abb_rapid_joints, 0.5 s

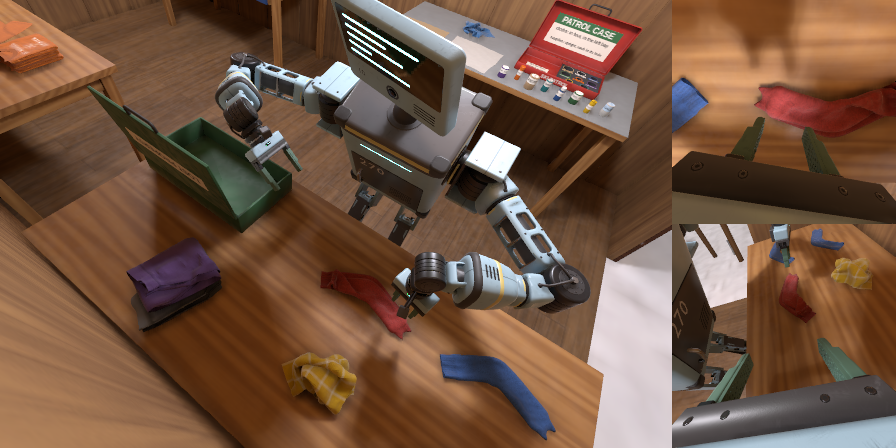R joints 104 84 -67 133 132 -62 -46, 346 -212 249, 0 77 -64, 100 -2 -3, 90. L joints 108 60 -82 125 -93 93 50, 413 262 114, -1 0 -100, -24 -97 0, 53. Torso joints 404. Base. Camera 846 219 941, -53 -26 -81, -57 81 11
T_ROB_R: MoveAbsJ [104.3,84.5,-67.2,133.0,131.6,-61.5,-46.3], vmax, fine, tool0;
T_ROB_R: g_MoveTo 90.1;
T_ROB_L: MoveAbsJ [107.9,60.0,-82.0,124.6,-93.2,92.9,50.1], vmax, fine, tool0;
T_ROB_L: g_MoveTo 52.7;
Set_torso [404.0];
Set_base [0.0,0.0,0.0];

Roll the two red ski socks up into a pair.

T_ROB_L: MoveAbsJ [105.9,63.7,-82.5,123.1,-95.2,91.2,38.7], vmax, fine, tool0;
T_ROB_L: g_MoveTo 55.7;
